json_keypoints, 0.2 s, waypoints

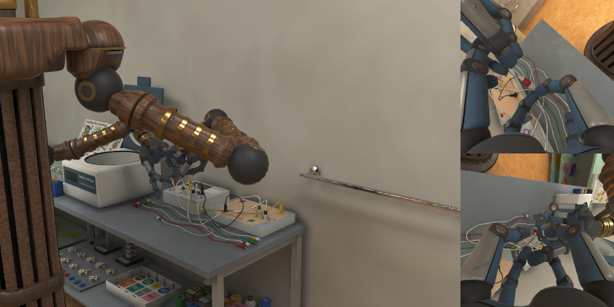R 524 -48 262, 0 71 -70, 71 49 50, 45, tips 0 -32 179, 32 0 179, 0 32 179, -32 0 179. L 524 9 199, -1 -70 -71, -100 1 0, 0, tips 0 7 163, 123 0 174, 0 -9 164, -116 0 177. Base. Camera -650 -1413 755, 71 66 -24, 68 -73 -1
{"right": {"points": [523.6, -133.3, 346.4, 500.5, -64.1, 245.7, 546.9, -32.0, 278.1], "thumb": [0.0, -32.4, 179.3], "index": [32.2, 0.3, 179.1], "middle": [0.2, 32.2, 179.0], "ring": [-32.1, -0.1, 178.7]}, "left": {"points": [525.0, 93.4, 284.3, 514.1, 9.3, 198.8, 534.1, 9.2, 198.8], "thumb": [0.0, 7.0, 163.2], "index": [122.8, 0.1, 174.4], "middle": [-0.1, -9.2, 163.5], "ring": [-115.7, -0.2, 177.0]}, "base": [0.0, 0.0, 0.000]}

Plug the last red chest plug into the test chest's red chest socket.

{"right": {"points": [523.8, -109.8, 322.5, 500.3, -40.4, 222.0, 547.5, -8.6, 254.2], "thumb": [0.0, -32.5, 179.3], "index": [32.5, 0.3, 179.2], "middle": [0.2, 32.5, 179.1], "ring": [-32.7, -0.2, 179.2]}, "left": {"points": [524.9, 93.1, 284.4, 513.9, 9.5, 198.4, 534.0, 9.2, 198.5], "thumb": [0.0, -11.0, 146.6], "index": [122.4, 0.1, 174.6], "middle": [-0.1, 18.8, 135.5], "ring": [-115.3, -0.2, 177.1]}, "base": [0.2, 0.1, 0.000]}
